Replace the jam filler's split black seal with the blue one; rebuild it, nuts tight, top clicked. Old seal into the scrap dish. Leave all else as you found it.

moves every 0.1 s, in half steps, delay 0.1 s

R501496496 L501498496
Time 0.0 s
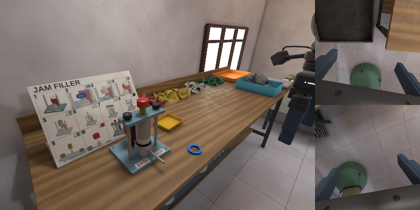C525 R576548322500600500583500555110e691508268 L425547276500600500583500555110e403495150

B501499500
B503496501
L500496498 B505493502
B508489502
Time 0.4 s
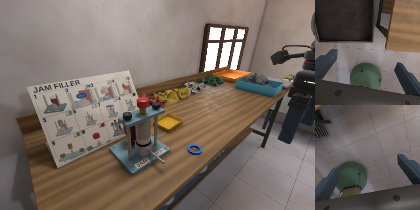C525 R576547323500600500583500556110e691508270 L426547277500600500583500556110e404495152

B511485503
R500498500 B515481504
B517478505
B520475505
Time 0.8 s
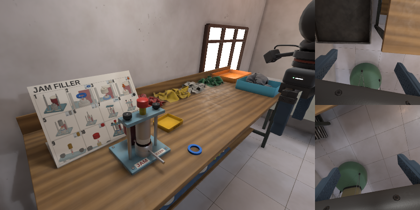C525 R577548332500600500583500556110e692508280 L427547284500600500583500556110e407495159

B522472505
B524468506
B526466507
B528464508
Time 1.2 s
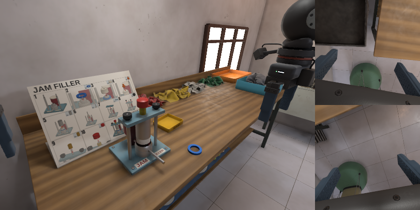C525 R579548347500600500582500558110e694508297 L429547296500600500582500558110e411495171

B530462507
B531460508
B532458509
B533457509
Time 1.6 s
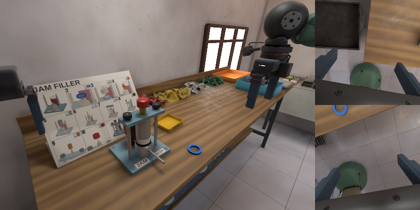C525 R580548366500600500580500560110e696508319 L432547312500600500580500560110e416495186

B534456508
B533457508
B534456509
B534456509
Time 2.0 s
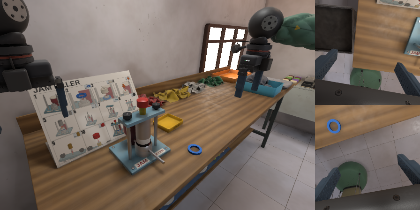C525 R581548388500600500579500562110e699508343 L434547330500600500579500562110e421495203

B534457509
B533458509
B531460508
B529462508
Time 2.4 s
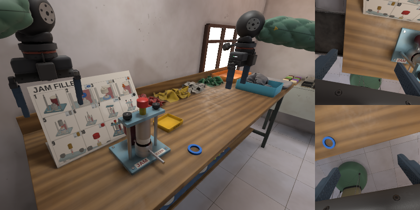C525 R581548409500600500577500564110e700508367 L436548347500600500577500564110e426495220

B528463508
B527465507
B525467506
B523471506
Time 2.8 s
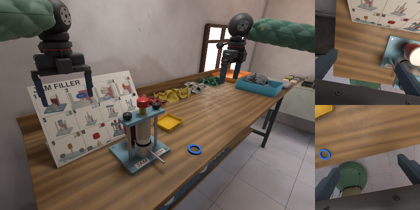C525 R581548426500600500576500565110e701508387 L437547361500600500576500565110e430495234

B520474506
B518477505
B515480504
B513483503
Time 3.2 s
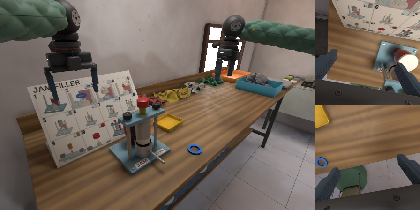C525 R580548438500600500575500566110e701508400 L437547371500600500575500566110e432495243

B510487502
B507491502
hold
hold
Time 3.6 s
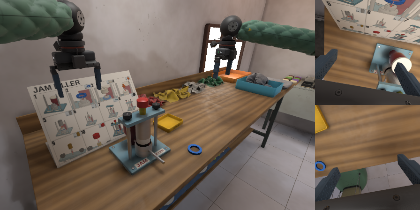C525 R580548443500600500574500567110e701508406 L438547375500600500574500567110e433495247

hold
hold
hold
hold
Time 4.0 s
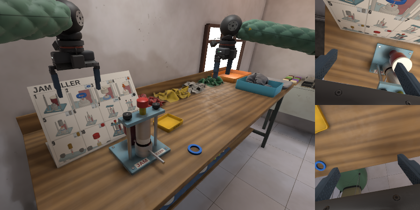C525 R580547442500600500574500567110e701508405 L437547375500600500574500567110e433495248

hold
hold
hold
hold
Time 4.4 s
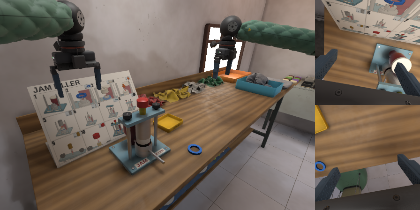C525 R580548442500600500575500567110e701508405 L438547375500600500575500567110e433495248

R497494493500516500460 L512492486500514500460
R493494491500538500460 L526488474500532500460
R490494484500564500460 L543482458500554500460
R489492480500584500474e467540493 L557476444500572500478
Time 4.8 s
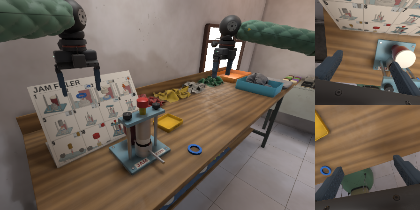C525 R579547441500600499589500546074e699510405 L442546370500600500587500549070e432494243

R487490480500600500500e461548490 L571470432500588500500
R483490477500610500500e457554488 L576468424500596498500
R483490477500612498500e453552487 L573470428500592498500
R481492477500612498500e452556483 L566474437500584498500
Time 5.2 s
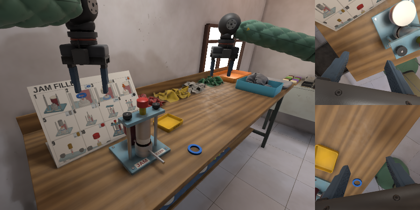C525 R576546437500600499596500473069e694519402 L457540356500600500599500487069e429490232

R481492477502612500500e450558481 L551478453498566500500
R483490477502612500500e449560478 L533486466498544500500
R483492477500614500500e445562476 L519492483500524498500
R483490477500612500500e439560473 L505496491500508498500
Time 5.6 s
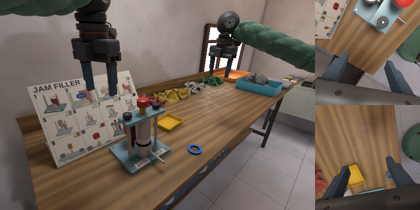C525 R572544433499600500547500412069e686531397 L465537349500600500588500453069e427487228

R481492477500612498500e448542482
R483490477500610498500e464514499
R483488477500610500500e476498509
R485488478502608500500e480496511
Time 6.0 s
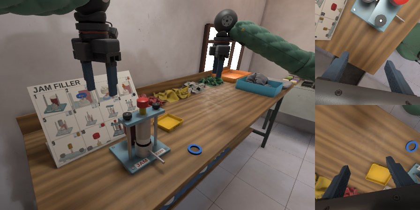C525 R568543429500600500469500405069e680536395 L465537349500600500588500453069e427487228

R485490478500606500500e478494511 L502496498
R485492478500608500500e478494511
R483490479500610500500e478494511
R483492477500608500500e476496511
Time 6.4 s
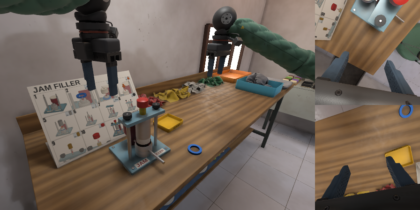C525 R565542425500600500412500452069e678535397 L465537349500600500588500453069e427487228

R483490477500610500500e476496511
R483490477500610500500e476496511
R485488478500608500500e476494511
R485490478500608500500e476494511
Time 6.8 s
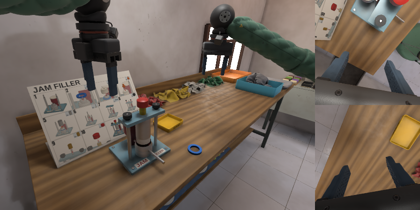C525 R561540421500600500404500528069e676534399 L465537349500600500588500453069e427487228

R485492478500608500500e476496509
R483492479500608500500e475496508
R483490479500608500500e474494510
R483490477500608500500e474496510
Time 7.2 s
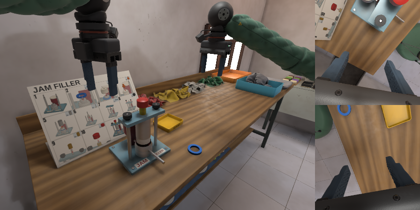C525 R557539417500600500451500587069e673532400 L465537349500600500588500453069e427487228

R486492482500594502500e477504503
R491496491500556502500
hold
R502498498
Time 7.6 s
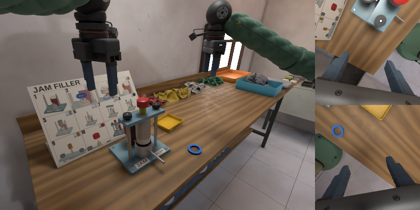C525 R555539415500600500493500600069e671533400 L465537349500600500588500453069e427487228

hold
hold
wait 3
R501494496 L501496496
R503494496 L503494496
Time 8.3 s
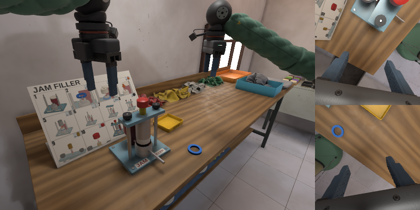C525 R556539415500600500492500600069e671533400 L465537349500600500588500453069e427487228

hold
hold
hold
L500498498500514500470
L500500502500532500500
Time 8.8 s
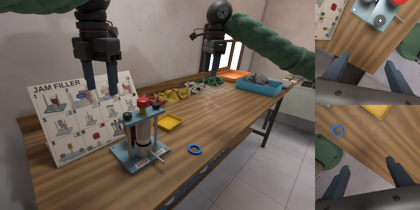C525 R556538415500600500492500600069e671533400 L465537349500600500588500452069e427487228

L503504507500556500500
L508512513500574500500e502494529
L519526519500590500500e503496535
L531538523500600500500
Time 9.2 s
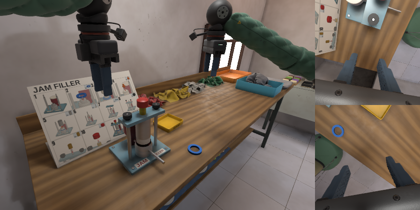C525 R556538415500600500492500600069e671533400 L466539351500600500559499419039e427485232

L537546526500602500500
L539550526502604500500
L536552528502604500500
L530550529502606500500e513508550
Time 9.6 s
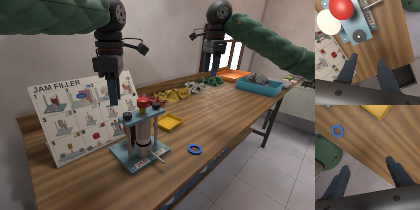C525 R556539415500600500492500600069e671533400 L473549357500600500490500400039e429488239

L523544526500606500500e509500546
L515536518500606500500e507494537
L509528507500606500500
L500518500502604500500
